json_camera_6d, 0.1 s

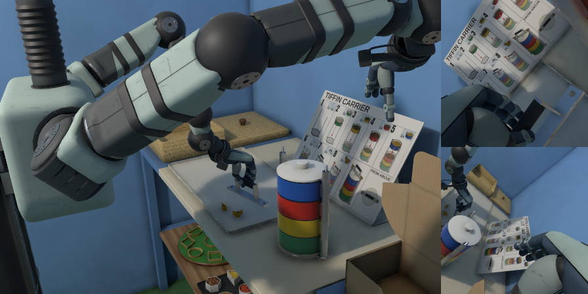R 283 -77 792, 6 86 51, -4 -51 86, 81, tips 13 -10 103, 18 89 104, 3 90 105, -11 90 102. L 74 98 1263, 21 87 44, -84 39 -38, 12, tips 14 -25 104, 18 -50 105, 3 -49 105, -10 -48 102. Base. Camera 654, -6 -93 -36
{"right": {"position": [0.283, -0.077, 0.792], "rotation": [-0.997, 0.072, -0.001, -0.038, -0.510, 0.859], "gripper": 0.081, "thumb": [0.013, -0.010, 0.103], "index": [0.018, 0.089, 0.104], "middle": [0.003, 0.090, 0.105], "ring": [-0.011, 0.090, 0.102]}, "left": {"position": [0.074, 0.098, 1.263], "rotation": [0.500, 0.290, -0.816, -0.840, 0.389, -0.377], "gripper": 0.012, "thumb": [0.014, -0.025, 0.104], "index": [0.018, -0.050, 0.105], "middle": [0.003, -0.049, 0.105], "ring": [-0.010, -0.048, 0.102]}, "base": [0.000, 0.000, 0.000]}

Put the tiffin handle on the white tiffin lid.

{"right": {"position": [0.283, -0.077, 0.791], "rotation": [-0.997, 0.072, -0.001, -0.038, -0.510, 0.859], "gripper": 0.081, "thumb": [0.013, -0.010, 0.103], "index": [0.018, 0.089, 0.104], "middle": [0.003, 0.090, 0.105], "ring": [-0.011, 0.090, 0.102]}, "left": {"position": [0.066, 0.058, 1.228], "rotation": [0.504, 0.291, -0.813, -0.839, 0.386, -0.382], "gripper": 0.000, "thumb": [0.015, -0.045, 0.097], "index": [0.017, -0.039, 0.101], "middle": [0.004, -0.042, 0.103], "ring": [-0.010, -0.046, 0.101]}, "base": [0.000, 0.000, 0.000]}
